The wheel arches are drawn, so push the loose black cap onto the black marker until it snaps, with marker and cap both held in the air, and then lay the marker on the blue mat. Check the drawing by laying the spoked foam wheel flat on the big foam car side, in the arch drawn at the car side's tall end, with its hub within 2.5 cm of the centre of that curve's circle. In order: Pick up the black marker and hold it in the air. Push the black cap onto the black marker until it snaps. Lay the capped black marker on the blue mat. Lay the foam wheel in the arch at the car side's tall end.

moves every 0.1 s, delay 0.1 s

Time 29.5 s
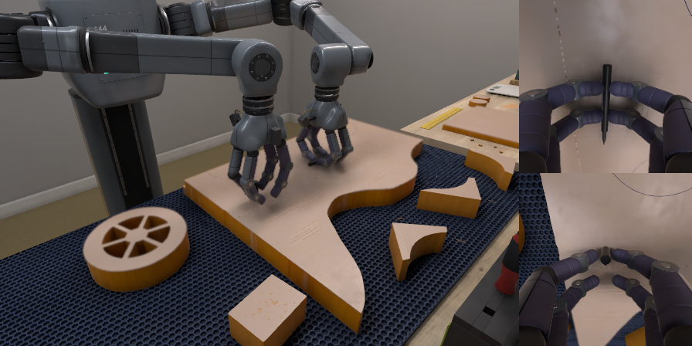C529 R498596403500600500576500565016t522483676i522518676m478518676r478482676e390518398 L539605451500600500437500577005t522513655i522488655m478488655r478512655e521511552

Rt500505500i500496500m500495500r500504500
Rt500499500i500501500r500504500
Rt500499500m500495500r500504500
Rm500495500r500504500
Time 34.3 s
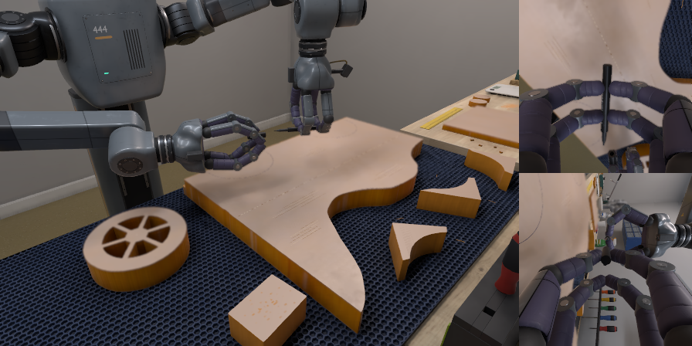C529 R495574421596503528503400501007t522488676i522515675m478506676r478493676e326547391 L527577436500600500520500402004t522513655i522489655m478488654r478512655e518497542

R505500502 L498498499500494500500e498495497
hold
hold
hold
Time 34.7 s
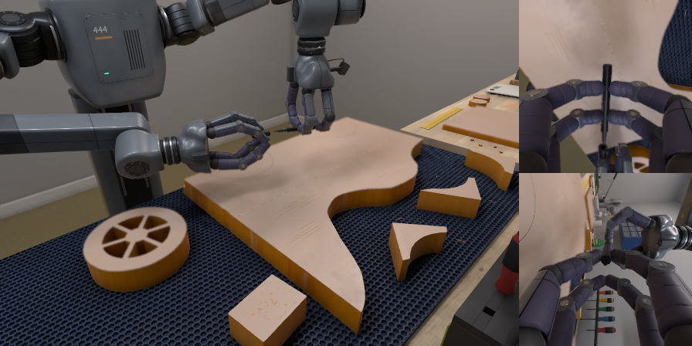C529 R497574422596500527500400500007t522488676i522515675m478506676r478493676e329550392 L526576436500600500528500404004t522513655i522489655m478488654r478512655e517495540

R502499500 L500501500
R504499500
R507499501 L500500500
R510499503
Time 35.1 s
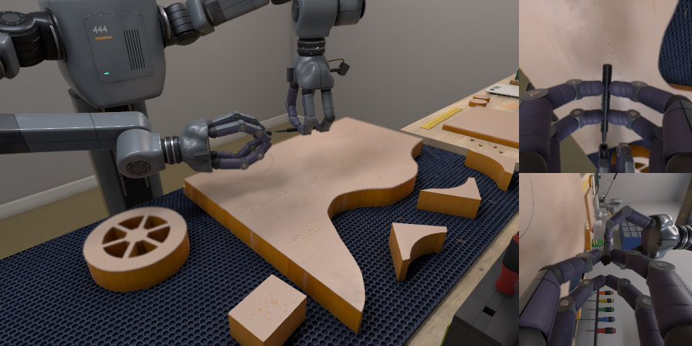C529 R499574422596501527501400500007t522488676i522515675m478506676r478493676e329550391 L526576436500600500528500404004t522513655i522489655m478488654r478512655e517495540

R511499504
R511500503
R510500502
R509500503
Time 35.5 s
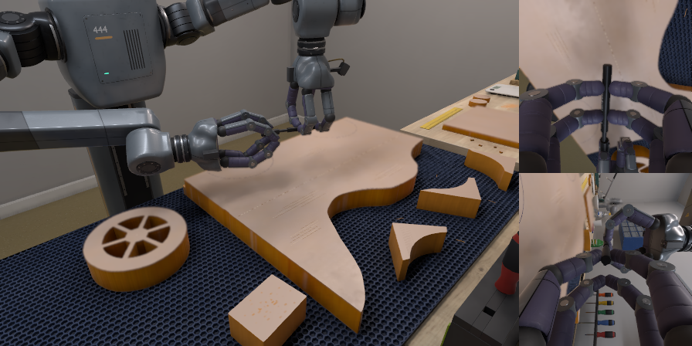C529 R503574423596501527500400500007t522488676i522515675m478506676r478493676e334549390 L526576436500600500528500404004t522513655i522489655m478488654r478512655e517495540

R505500501
hold
hold
hold
R503500501t500520490i500471485m500469482r500531483 Lt500490494i500515491m500516491r500483490
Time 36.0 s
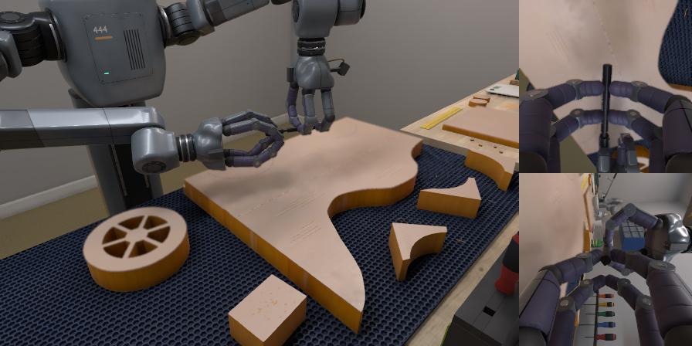C529 R505574424596501527501400500007t522488676i522515675m478506676r478493676e337548390 L526576436500600500528500404004t522513655i522489655m478488654r478512655e517495540

R506500502t500522488i500468483m500467479r500533480 Lt500489493i500517489m500517490r500482488
R507500502i500467483m500466479r500534480 Lm500518490
R506499501 Lm500518489r500482488
R504499501t500522489
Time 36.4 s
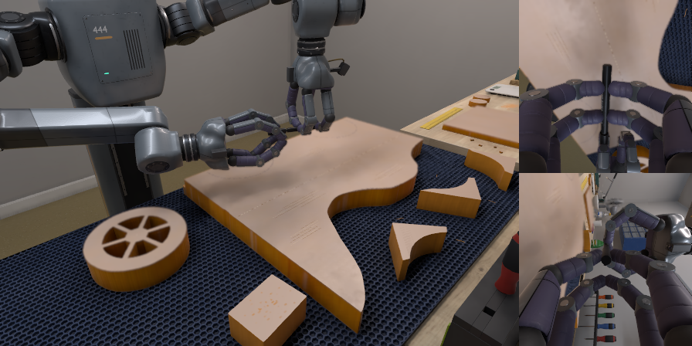C529 R507574425596501527501400500007t522489675i522515675m478506676r478493676e340547389 L527576436500600500528500404003t522512655i522489655m478489654r478511654e517495540

R504500501 Li500518489
R506500502
R507500502
R508500502
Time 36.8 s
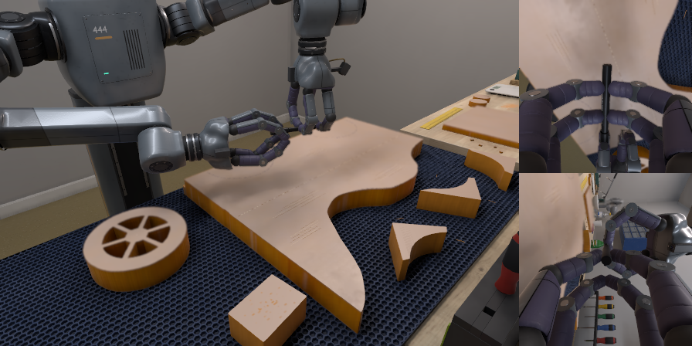C529 R509574425596501527501400500006t522489675i522515675m478506676r478493676e341547389 L527576436500600500528500404003t522512654i522489655m478489654r478511654e517495541

R508499503
R508499503
R509499503
R507500501
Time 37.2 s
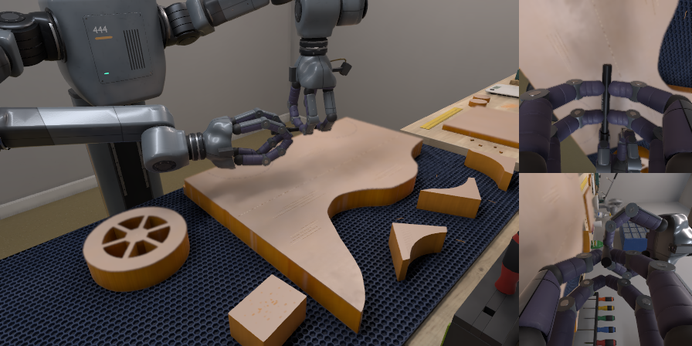C529 R511574426596501528501400500006t522489675i522515675m478506676r478493676e344547389 L527576436500600500528500404003t522512655i522489655m478489654r478511654e517495541

R506500501
hold
hold
hold
R502500500t500511495i500483493m500482491r500518491
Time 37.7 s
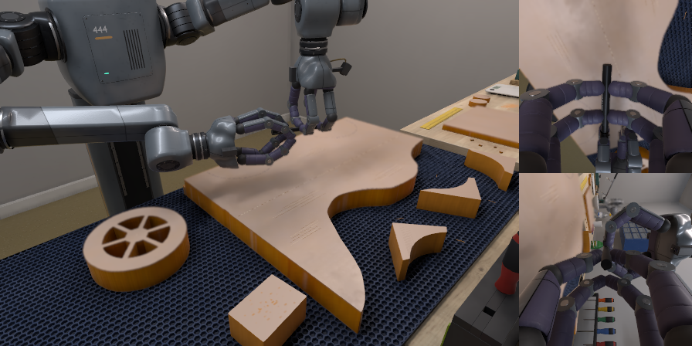C529 R512574426596501528501400501006t522489675i522515675m478506676r478493676e345547389 L528576436500600500528500404003t522512654i522489655m478489654r478512654e517495541

R499500499t500501500i500499500m500499500r500501500
R497500499t500499500i500501500m500501500r500499500 L495499499500500500500
R496500498t500497500i500502500m500502500r500498500
R496500498t500496499i500503499m500503499r500497499
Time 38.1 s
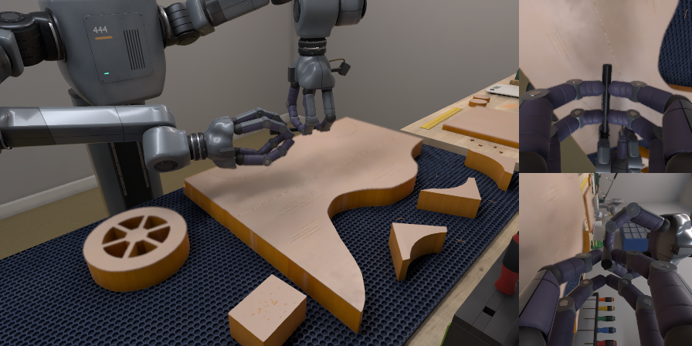C529 R511574426596501528501400500010t522487676i522517676m478508677r478491676e344547389 L527576436500600500528500404003t522512654i522489655m478489654r478511654e517495541

R495500498t500493500i500506500m500510499r500490499
R487500496i500507501m500511500r500490500 L501500500
R479500494t500497501i500504501m500509500
R476500493i500499500
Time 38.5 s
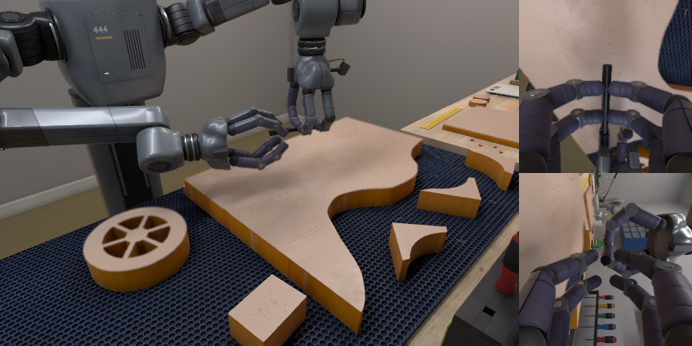C529 R506574424596501527501400500023t522480675i522523676m478517676r478483676e340547389 L527576436500600500528500404003t522512654i522489655m478489654r478511654e517495541

R480499495i500496500
R489500498
R497500500
hold
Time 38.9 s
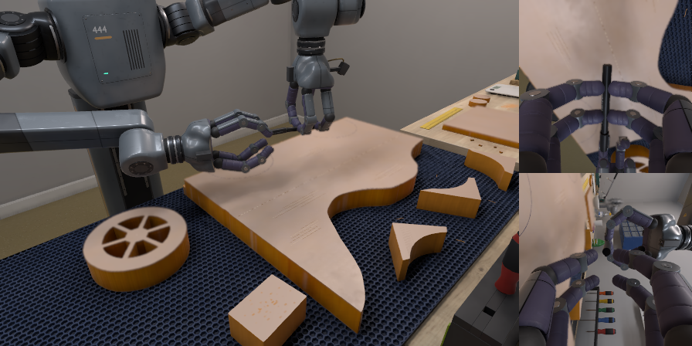C529 R499574422596501527501400500021t522480676i522520676m478520676r478481676e331550391 L526576436500600500528500404003t522512654i522489655m478489654r478511654e517495541

hold
Rt500504500i500496500m500496500r500504500
Rt500505500i500495500m500495500r500505500
Rt500505500i500495500r500505500
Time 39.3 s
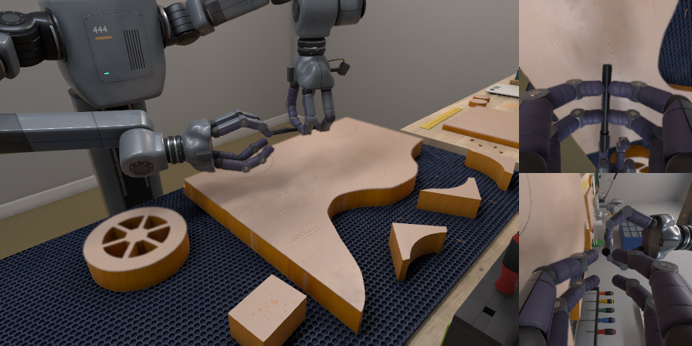C529 R499574422596501527501400500016t522482676i522518676m478518676r478482676e331550391 L527576436500600500528500404003t522512654i522489655m478489654r478511654e517495541

R501500501t500505500i500495500m500495500r500505500
Rt500505500i500495500m500495500r500505500
Rt500505500i500495500m500495500r500505500
Rt500505500i500495500m500495500r500505500
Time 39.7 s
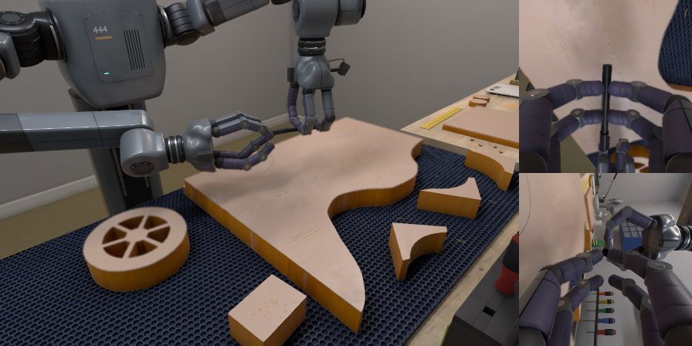C529 R500574423596501527501400500004t522489676i522512676m478512676r478488676e331550391 L527576436500600500528500404003t522512654i522489655m478489654r478511654e517495541

Rt500505500i500495500m500495500r500505500
Rt500501500i500499500m500499500r500501500
R501500500t500507497i500490496m500490496r500510496
R502500501t500504498i500493497m500494497r500506497
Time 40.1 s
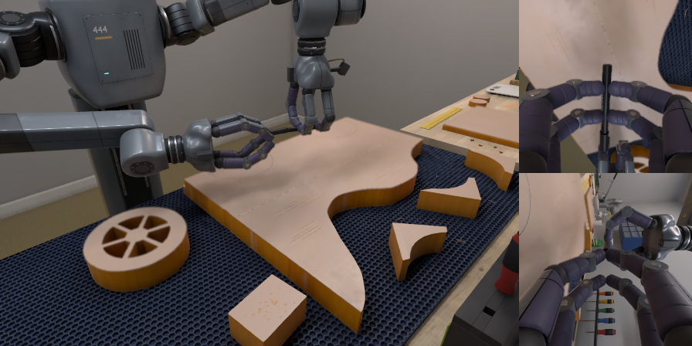C529 R500574423596501527501400500000t522492676i522509677m478509676r478491676e331550391 L527576436500600500528500404003t522512654i522489655m478489654r478511654e517495540

R504500501t500506498i500491497m500492497r500508497
R506500501t500504499i500494498m500495498r500505498
R508500502
R509500503t500503498i500495498m500496498
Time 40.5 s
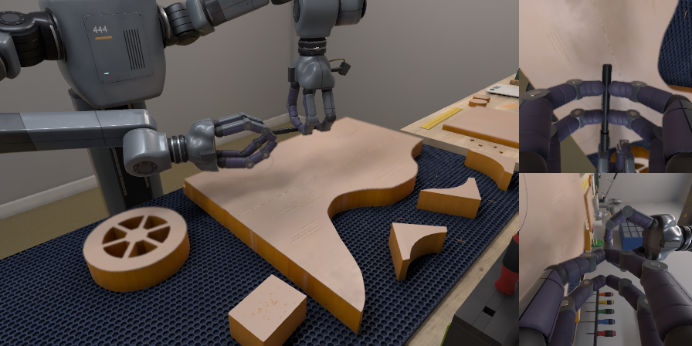C529 R502574423596501527500400500000t522493676i522507676m478508676r478492676e333550391 L527576436500600500528500404003t522512654i522489655m478489654r478512654e517495541

R510500503i500496499
R511500503t500507497i500491497m500491496r500510496
R512501503t500517492i500480490m500478489r500522488
R512501503t500525487i500469483m500467481r500533480
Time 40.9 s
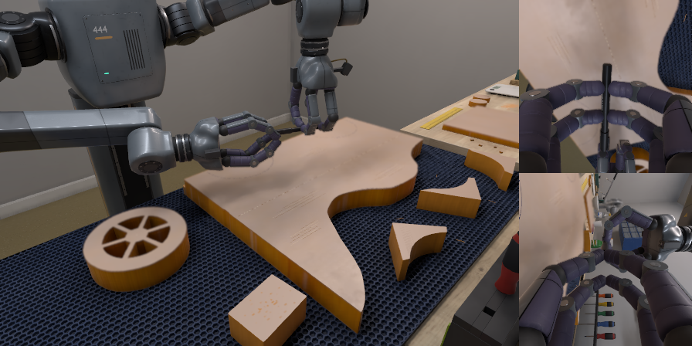C529 R504573424596501528501400500000t522491676i522506674m478508676r478493676e335550390 L528576437501600500529500404003t522512654i522489655m478489655r478511655e517495541

R512501503t500525487i500469483r500533480
R512500503m500468481
hold
hold
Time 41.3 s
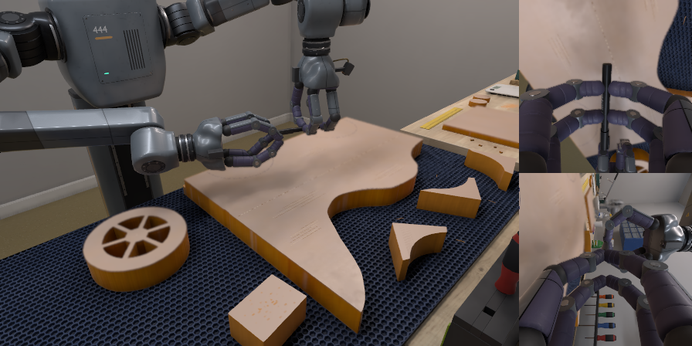C529 R505574424596501528501400501000t522493675i522505673m478507675r478494675e337549390 L530576437501600500529500404003t522512654i522489655m478489655r478512655e517495541

hold
R503500501t500521489i500473486m500472483r500528483
R497500500t500508495i500489494m500487492r500513492
R492501498t500493499i500507501m500506499r500494499
R491501496t500488501i500514503m500513501r500487501e489507504
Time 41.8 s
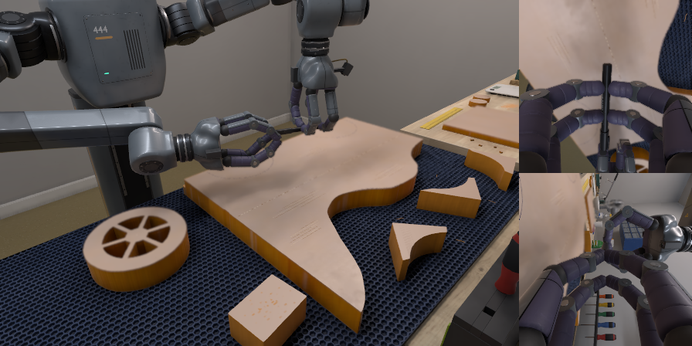C529 R504574424596501528501400501000t522493675i522505673m478507675r478494675e335550391 L529576437500600500529500404003t522512654i522489655m478489655r478511655e517495541

R495500497t500489501i500513503e493506503
R499500499i500510502e499502501
R503500501e503498499
R505501502e506497498 L500500500
